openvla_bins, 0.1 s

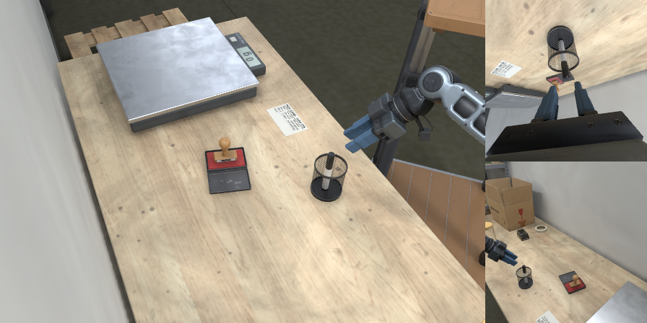R 253 -50 1075, -66 48 58, -5 74 -67, 33. Camera 954, 0 -67 -74

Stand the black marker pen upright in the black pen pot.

135 122 121 128 128 128 190
